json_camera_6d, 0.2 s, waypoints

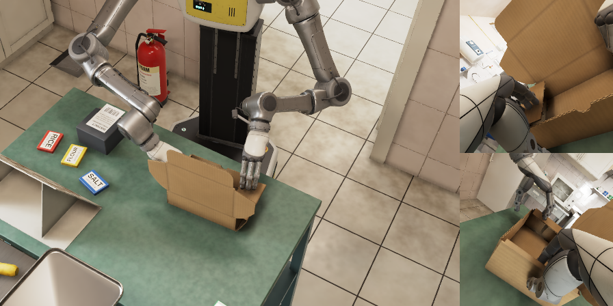R -158 76 1902, 12 71 69, 90 21 -38, 0, tips 17 40 132, 19 61 134, 7 49 68, -11 46 61. L 54 75 1886, -9 86 50, 14 -48 86, 80, tips 11 -3 134, 25 -99 135, 6 -100 135, -11 -99 131. Base. Camera 2362, 5 -66 -75
{"right": {"position": [-0.158, 0.076, 1.902], "rotation": [0.417, -0.670, 0.614, 0.901, 0.213, -0.379], "gripper": 0.000, "thumb": [0.017, 0.040, 0.132], "index": [0.019, 0.061, 0.134], "middle": [0.007, 0.049, 0.068], "ring": [-0.011, 0.046, 0.061]}, "left": {"position": [0.054, 0.075, 1.886], "rotation": [-0.986, -0.149, 0.077, 0.140, -0.484, 0.864], "gripper": 0.080, "thumb": [0.011, -0.003, 0.134], "index": [0.025, -0.099, 0.135], "middle": [0.006, -0.100, 0.135], "ring": [-0.011, -0.099, 0.131]}, "base": [0.000, 0.000, 0.000]}

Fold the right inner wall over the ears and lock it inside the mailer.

{"right": {"position": [-0.158, 0.079, 1.904], "rotation": [0.417, -0.675, 0.609, 0.893, 0.178, -0.414], "gripper": 0.000, "thumb": [0.012, 0.059, 0.125], "index": [0.021, 0.041, 0.125], "middle": [0.007, 0.049, 0.068], "ring": [-0.011, 0.046, 0.060]}, "left": {"position": [0.056, 0.085, 1.900], "rotation": [-0.987, -0.150, 0.065, 0.136, -0.538, 0.832], "gripper": 0.065, "thumb": [0.011, -0.003, 0.134], "index": [0.025, -0.099, 0.135], "middle": [0.005, -0.073, 0.133], "ring": [-0.011, -0.099, 0.131]}, "base": [0.000, 0.000, 0.000]}
